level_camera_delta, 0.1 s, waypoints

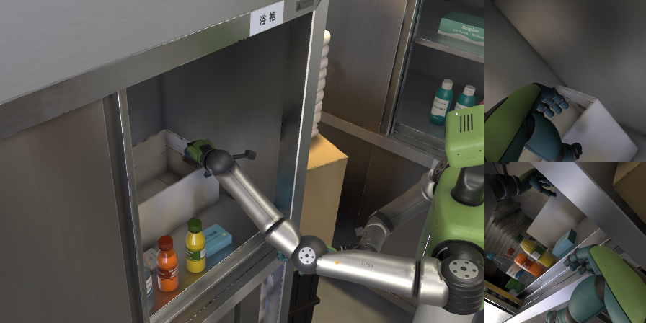R 177 1086 1057, -80 3 -60, -60 0 80, 77, tips 15 1 124, 21 93 125, 4 93 125, -13 93 122, -28 95 107. L -88 934 1308, -18 89 42, 35 45 -82, 59, tips 15 -10 124, 21 -84 125, 4 -84 126, -13 -84 121, -27 -87 109. Camera 2151, 2 58 82, 100 -3 0

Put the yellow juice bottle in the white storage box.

R500500500t501500500i500500500m500500500r500500500l499500500 L500530500500500500501t500500500i500500500m500500500r500500500l500500500
